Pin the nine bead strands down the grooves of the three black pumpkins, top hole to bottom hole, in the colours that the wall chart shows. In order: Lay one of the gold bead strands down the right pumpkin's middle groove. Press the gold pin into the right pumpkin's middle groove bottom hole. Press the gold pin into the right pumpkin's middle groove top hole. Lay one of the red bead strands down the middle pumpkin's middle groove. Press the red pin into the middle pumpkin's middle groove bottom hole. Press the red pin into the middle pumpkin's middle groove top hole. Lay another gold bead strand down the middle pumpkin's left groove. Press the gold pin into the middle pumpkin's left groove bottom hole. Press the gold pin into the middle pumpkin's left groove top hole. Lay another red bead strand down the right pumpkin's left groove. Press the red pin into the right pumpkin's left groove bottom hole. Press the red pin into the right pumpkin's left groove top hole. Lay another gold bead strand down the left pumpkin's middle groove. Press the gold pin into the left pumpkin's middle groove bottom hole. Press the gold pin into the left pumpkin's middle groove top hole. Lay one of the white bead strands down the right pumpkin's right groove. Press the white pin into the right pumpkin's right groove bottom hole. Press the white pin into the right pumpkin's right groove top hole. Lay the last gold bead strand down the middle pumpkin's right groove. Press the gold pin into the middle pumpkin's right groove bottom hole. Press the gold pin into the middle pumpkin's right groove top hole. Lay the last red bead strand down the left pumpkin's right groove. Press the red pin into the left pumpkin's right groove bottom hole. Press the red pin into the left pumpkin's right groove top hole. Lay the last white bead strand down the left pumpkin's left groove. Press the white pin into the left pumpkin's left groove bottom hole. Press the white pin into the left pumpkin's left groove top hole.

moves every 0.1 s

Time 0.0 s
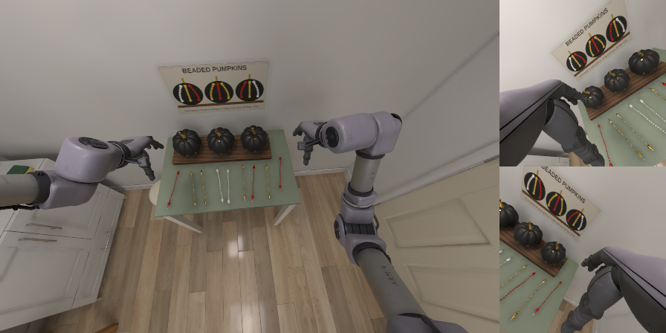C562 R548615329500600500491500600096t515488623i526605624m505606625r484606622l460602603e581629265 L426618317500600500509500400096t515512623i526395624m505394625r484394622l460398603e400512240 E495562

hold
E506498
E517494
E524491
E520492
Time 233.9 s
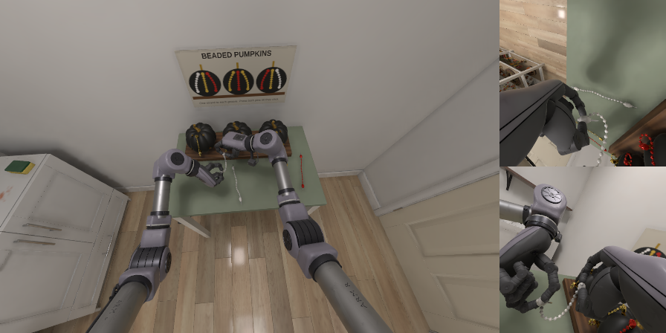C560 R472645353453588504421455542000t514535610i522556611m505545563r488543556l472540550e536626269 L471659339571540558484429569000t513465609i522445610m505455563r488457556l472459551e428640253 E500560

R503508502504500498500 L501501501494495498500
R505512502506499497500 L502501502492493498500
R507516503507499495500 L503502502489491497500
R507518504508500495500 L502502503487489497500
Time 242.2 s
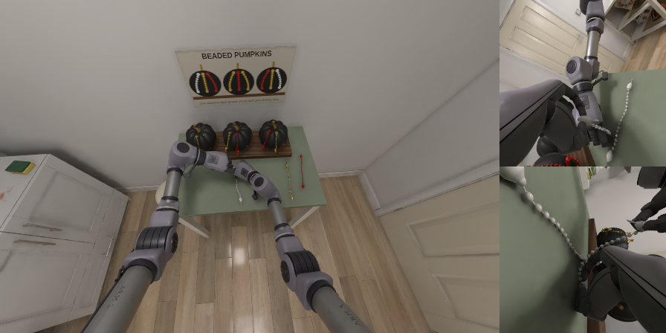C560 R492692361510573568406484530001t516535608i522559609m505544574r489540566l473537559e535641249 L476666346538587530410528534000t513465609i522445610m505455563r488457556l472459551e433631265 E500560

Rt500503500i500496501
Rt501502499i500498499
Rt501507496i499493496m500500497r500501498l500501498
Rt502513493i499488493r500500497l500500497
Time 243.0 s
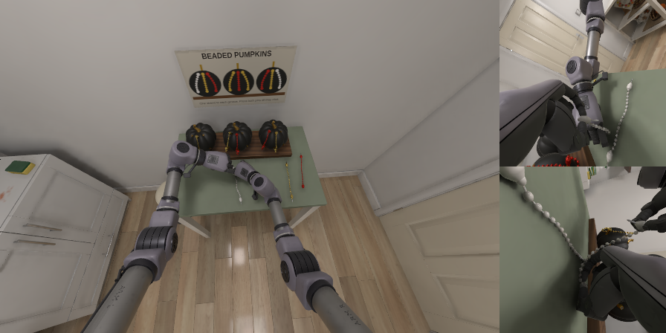C560 R492692361510573568406484530000t514536608i522558608m505544569r489540561l473538556e535641249 L476666346538587530410528534000t513465609i522445610m505455563r488457556l472459551e433631265 E500560

R502499498m500500497r500500497l500500498
R501494499499500501500 L500500499501501500500
R499488500497500503500t504514493m500500497r500501497l500501498 L500499499504503501500
R497486502494499504500t503510495i499490495m500500497l500501498 L499499499507506502500
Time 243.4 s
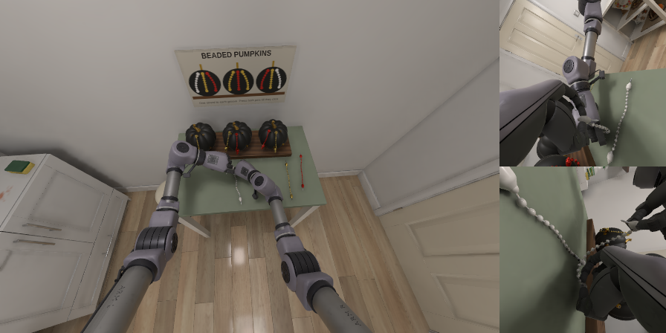C560 R492689360508575566406483531000t513536608i522558609m505544566r489540558l473538554e536641249 L476665345538587532411526536000t513465609i522445610m505455563r488457556l472459551e433631265 E500560

R495486504492499506500t503506497i500493497r500501498l500501498 L498499498510509503500
R494486504490499507500m500501498r500501499 L498498497513511503500
R493486503489498507500t503507497r500501499l500501499 L498498497514511503500
R494486503489498507500r500501499 L498499497513511503500
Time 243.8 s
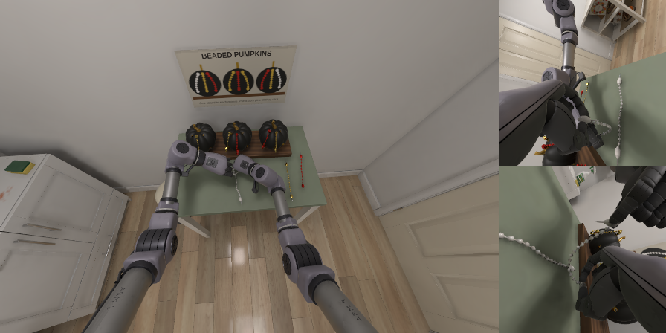C560 R489683361500584555408479532000t515536608i522558610m505545563r488542556l473539552e537638255 L475664345540582541417514553000t513465609i522445610m505455563r488457556l472459551e433633264 E500560

R494485502489499507500 L497499497512511503500
R493484501489499507500 L497498497513511503500
R492484500489499506500 L497498497513511504500
R493484500489500506500 L498499497513511504500
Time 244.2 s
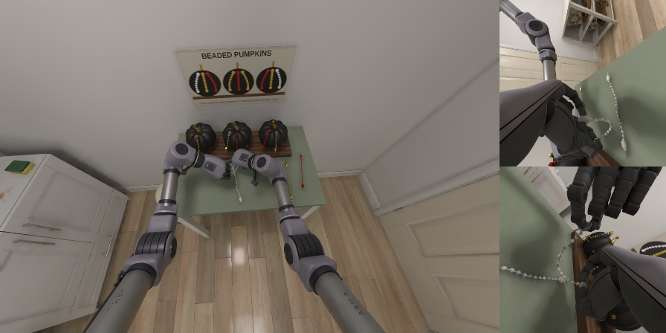C560 R486677361490591540409475534000t515536609i522558610m505545563r488542556l472540551e538633261 L474663344544575550427498568000t513465609i522445610m505455563r488457556l472459551e432634262 E500560

R493483499488500506500 L498499498513511503500
R492483498488499506500 L497499498513511503500t503491496i499508496
R492482498489499506500 L497498497513512503500t503492496
R492482498489500506500 L497498497513512503500
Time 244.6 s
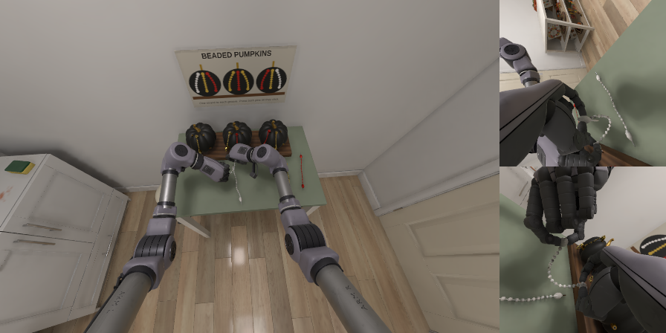C560 R482670360481595524412473538000t515536609i522558610m505545563r488542556l472540551e538628267 L474662343550566556440480577000t513465609i522445610m505455563r488457556l472459551e431636260 E500560

R493483497489500506500 L497499497513511503500
R492482497489499506500 L498498498513511504500
R492481497488499506500 L498498498513511504500
R492481497488500506500 L498498498513511503500
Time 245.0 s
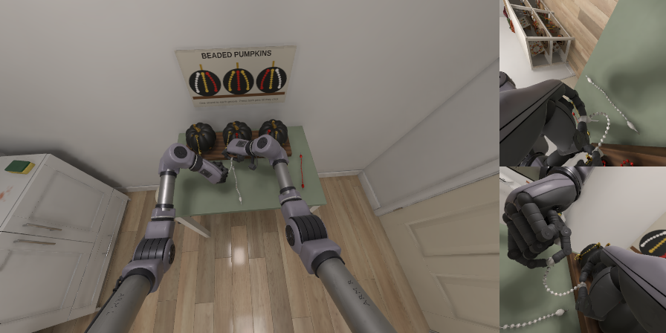C560 R478662358472596507414472542000t515536609i522558610m505545563r488542556l472540551e538622272 L473661342557557560455461580000t513465609i522445610m505455563r488457556l472459551e430637258 E500560

R493481496489500506500 L497498497513511503500t503490496i499509495
R493481495489500506500 L497499496513511503500t503492497i499508496
R493481495488500505500 L497499497514511503500
R492482495489500505500 L498498498513511504500t503491496
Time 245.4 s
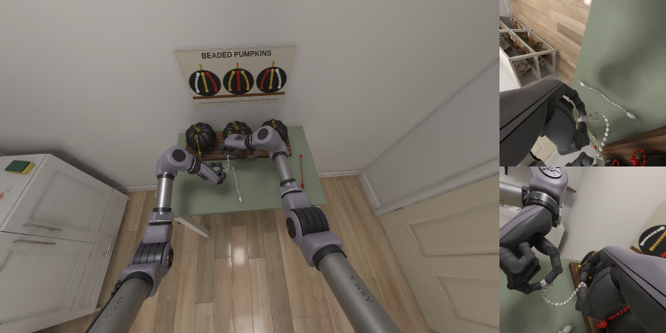C560 R475653355464593491416473547000t515536609i522558610m505545563r488542556l472540551e538617276 L472660340564547560470443577000t513465609i522445610m505455563r488457556l472459551e429639255 E500560

R492481495489500506500 L497498498513511504500t503492496
R494484496490500505500 L498498498511509503500
R496489497493500503500 L498499498508506502500
R498494498496500502500 L499499499504504501500
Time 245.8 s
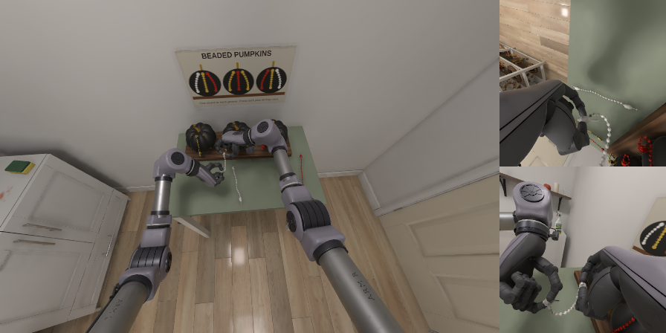C560 R472646353458588478418474551000t515536609i522558610m505545563r488542556l472540551e538613279 L471659340570541558483430569000t513465609i522445610m505455563r488457556l472459551e428640253 E500560

R499497499
hold
L500500500500500500500
hold
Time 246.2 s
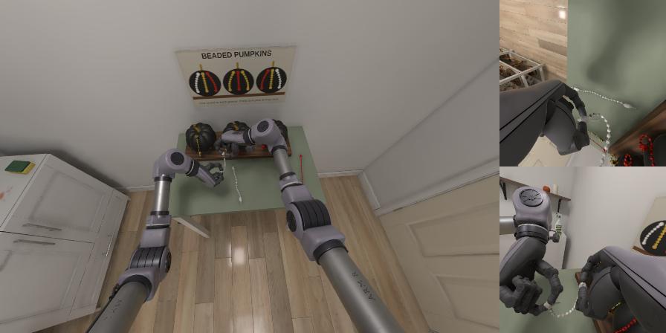C560 R472646353457587477418474552000t515536609i522558610m505545563r488542556l472540551e538613279 L471659339571540557485429569000t513465609i522445610m505455563r488457556l472459551e428640253 E500560

hold
hold
hold
B500497501
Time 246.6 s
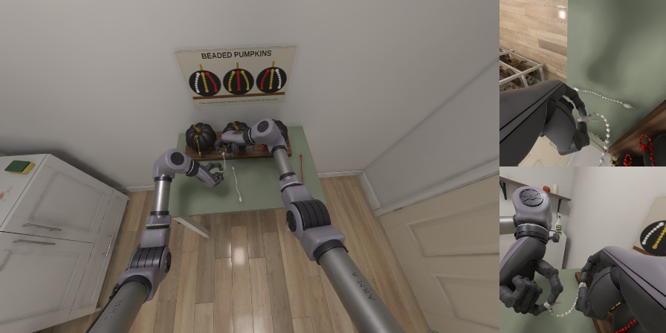C560 R472646353457587477418474552000t515536609i522558610m505545563r488542556l472540551e538613279 L471659339571540557485429569000t513465609i522445610m505455563r488457556l472459551e428640253 E500560

B501492504
B503484508
B504477511
L502500501 B504470514
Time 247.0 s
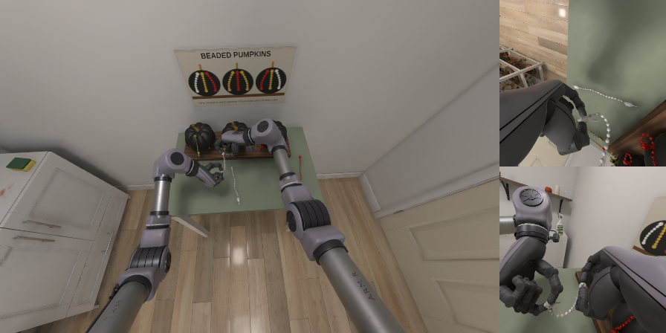C559 R473644354457588477419474552000t515536609i522558610m505545563r488542556l472540551e539611279 L472657341572540557485429569000t513465609i522445610m505455563r488457556l472459551e429638255 E500560

B505464517
B507458520
B508452522
B509448524
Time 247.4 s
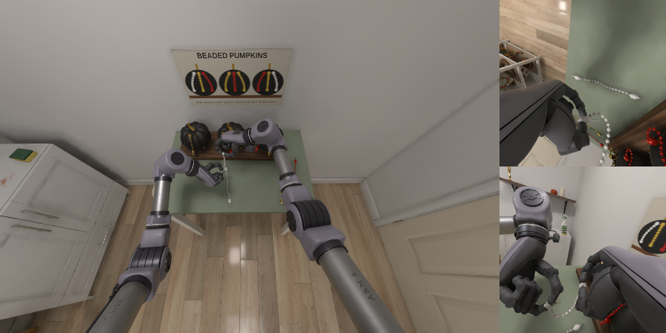C560 R472645353458588476418474550000t515536609i522558610m505545563r488542556l472540551e539612280 L472659339570540559484429568000t513465609i522445610m505455563r488457556l472459551e430640252 E500560

B509443527
B510440529
B511436530
B511434532
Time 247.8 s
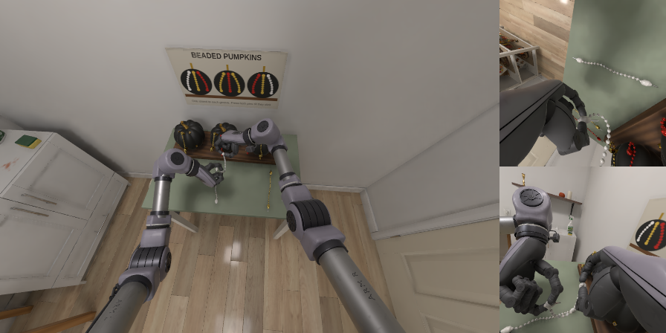C560 R474646349458588477418474551000t515536609i522558610m505545563r488542556l472540551e541613276 L473659336571540558484429568000t513465609i522445610m505455563r488457556l472459551e431640249 E500560

B512432533
B512430533
B512430533
B512430533
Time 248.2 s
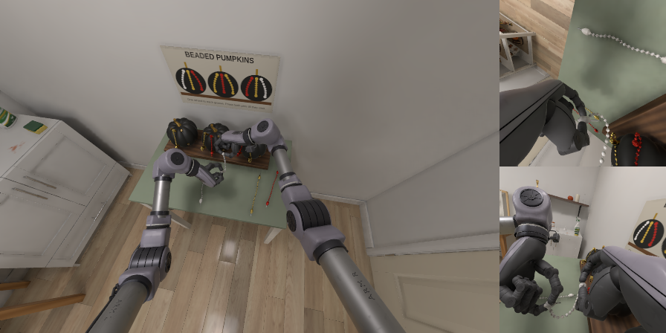C560 R472645343458588476417474549000t515536609i522558610m505545563r488542556l472540551e540612271 L472658330570540560483429568000t513465609i522445610m505455563r488457556l472459551e431639243 E500560

B512431533
B512432532
B511436530
B510439529
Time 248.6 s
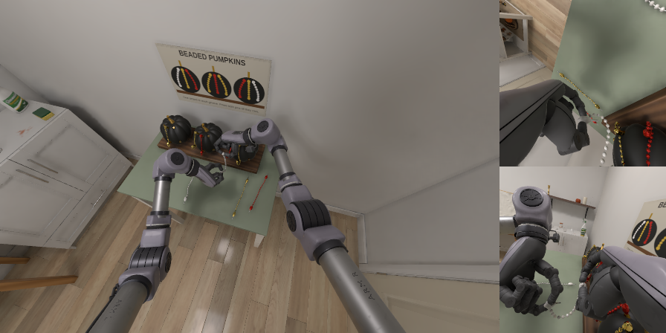C560 R474645349458588476417474550000t515536609i522558610m505545563r488542556l472540551e541612276 L473659335570540559483429568000t513465609i522445610m505455563r488457556l472459551e431640248 E500560

B509442528
B509447525
B508452523
B507457521
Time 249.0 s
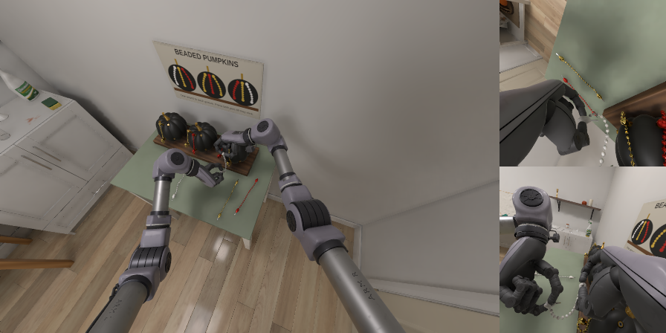C559 R477645351458588476418474550000t515536609i522558610m505545563r488542556l472540551e544612278 L477658338570540559484429568000t513465609i522445610m505455563r488457556l472459551e434639251 E500560

B506463518
B505469515
B503475511
B502482508
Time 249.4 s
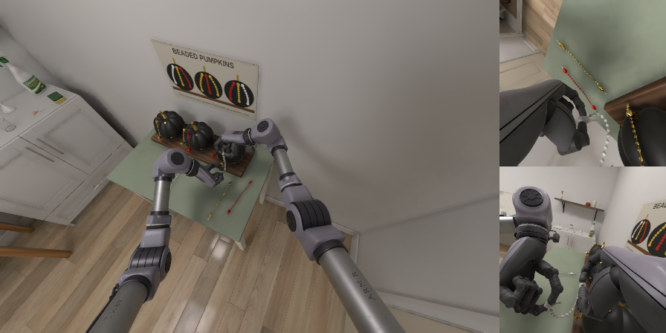C560 R474647347458588477418474551000t515536609i522558610m505545563r488542556l472540551e540614273 L474661334571540558485429569000t513465609i522445610m505455563r488457556l472459551e430642247 E500560

B502489505
hold
hold
hold
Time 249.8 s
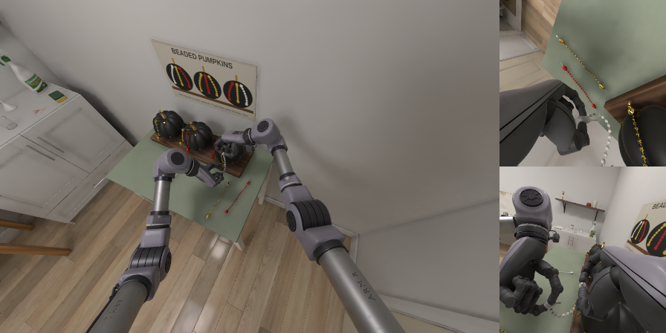C560 R472645350457588477418474551000t515536609i522558610m505545563r488542556l472540551e538612276 L472658337571540558485429569000t513465609i522445610m505455563r488457556l472459551e429639250 E500560

hold
hold
hold
hold
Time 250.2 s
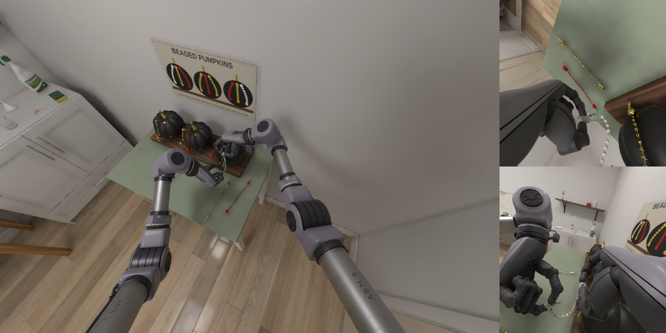C560 R472645350457588477418474551000t515536609i522558610m505545563r488542556l472540551e538612276 L472658337571540558485429569000t513465609i522445610m505455563r488457556l472459551e429639250 E500560

hold
hold
hold
R501500501500502501500 L501502502501499497500
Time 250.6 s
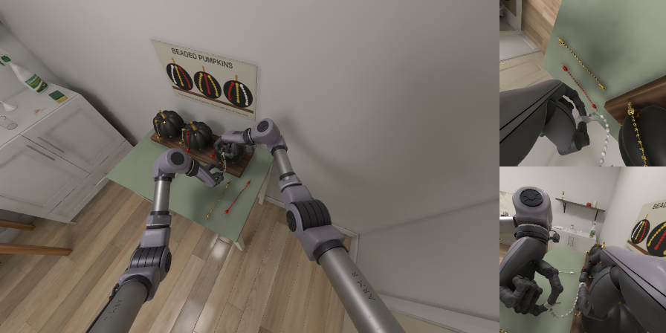C560 R472645350457588477418474551000t515536609i522558610m505545563r488542556l472540551e538612276 L472658337571540558485429569000t513465609i522445610m505455563r488457556l472459551e429639250 E500560

R502501503500504503500 L503504503501498494500
R503502505501506505500 L506507505502497491500
R504502506501509506500 L508509507503495487500
R505501507501511507500 L509511508504494485500t503491496i499508495
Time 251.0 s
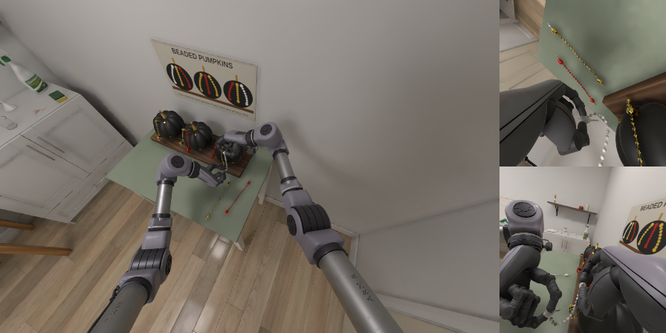C560 R473645352450585482425468558000t515536609i522558610m505545563r488542556l472540551e539616274 L474660339573529562472430566000t513465609i522445610m505455563r488457556l472459551e429640248 E500560

R505502507501511508500 L509511508504494484500t503490495i499510494
R505502507501510508500r500501500l500501499 L509510508504494485500t503488494i499511493
R506501507501511508500 L509510508504493485500t504487494i499512493
R506501506501511507500 L509510507503493484500t504486493i499513492
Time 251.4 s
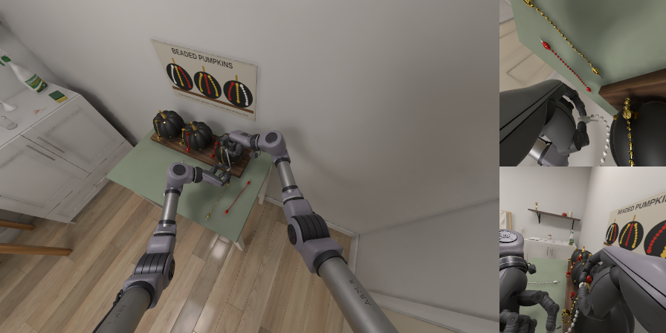C560 R475645356438578492440459569000t515536609i522558610m505545563r488543556l472540551e540623268 L478664343571508570450435558000t513465608i522445610m505455563r488457556l472459551e432642245 E500560

R506503506501511507500i500492495 L510510507503493484500t505484492i499514491
R505504507501511507500i500493496 L509508507504492486500
R505505507501511507500 L509507508504493487500
R504505505500508505500 L506506506502494490500
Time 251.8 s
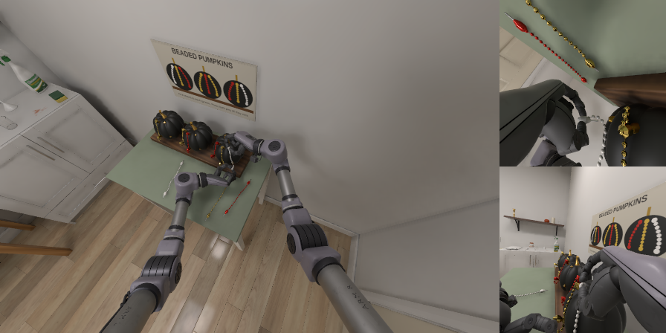C560 R477646359430571504457453577000t515536609i522558610m505545563r488543556l472540550e540629263 L482667347563489577431446549000t513465608i522445610m505455563r488457556l472459551e437644244 E500560

R502504503500506503500t502508496i499491495 L504503505501496493500
Rt502507497i500493496 L502502503501498497500t504487494i499512493
Lt504491496i500508495
Lt504492497i500507496
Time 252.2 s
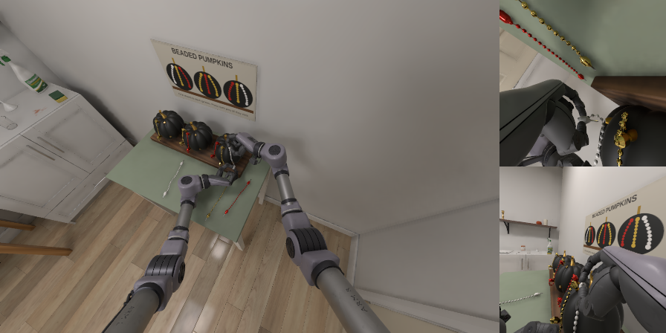C560 R478647360428569508462452579000t515536609i522558610m505545563r488543556l472540550e540630262 L483668348559485579426450546000t513465609i522445610m505455563r488457556l472459551e439644244 E500560

R500500501
hold
hold
R500501501502498504500 L500502503501499500500
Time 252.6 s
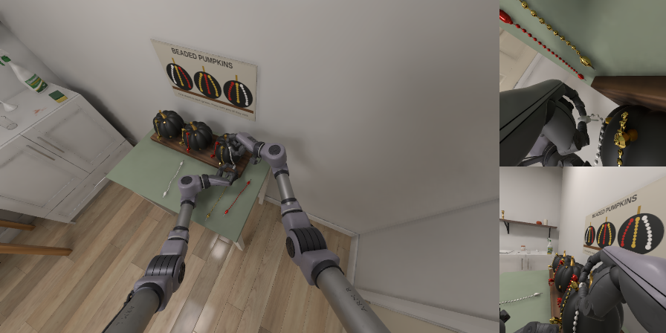C560 R478647360428569508462452579000t515536609i522558610m505545563r488543556l472540550e540630262 L483668348559485579426450546000t513465609i522445610m505455563r488457556l472459551e439644244 E500560

R500503501504496507500 L500503506503498501500
R500504502t502508496i500492496 L501502506
R500503502t502509496i499491495 L501502504
R500502502t502508496i500492495 L500502503
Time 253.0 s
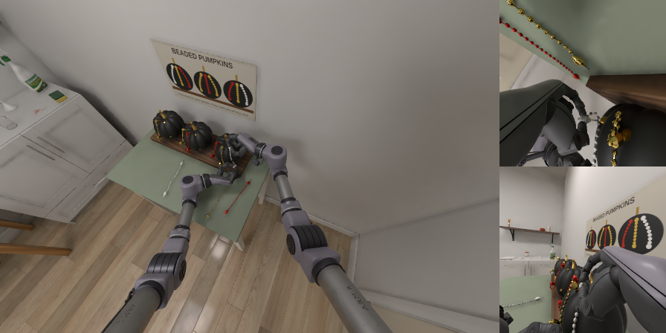C560 R478648361424564508463447576000t515536609i522557610m505545563r488543556l472540550e540628263 L483669351558483580426448543000t513465609i522445610m505455563r488457556l472459551e439643246 E500560

R500502501t502507497i500493496 L499501502
R500502501 L499501502
hold
L500500501
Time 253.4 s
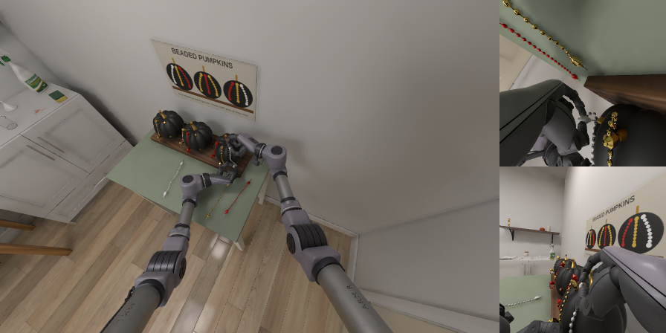C560 R478649362424564508463447576000t515536609i522557610m505545563r488543556l472540550e540628264 L483670351558483580426448543000t513465609i522445610m505455563r488457556l472459551e439642247 E500560

hold
hold
R499501500 L500500501
R499503501499500501500
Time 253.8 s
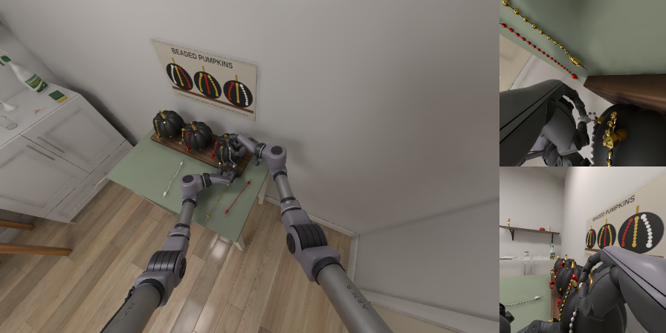C560 R477649361424564508463447576000t515536609i522557610m505545563r488543556l472540550e540628264 L483670352558483580426448543000t513465609i522445610m505455563r488457556l472459551e439642247 E500560

R499503501 L499500502
R499502501t501508496 L499500502
R499502502t501509496i499491495 L498500502
R500503502t502511495i499490494 L499500503t503491496i499509495
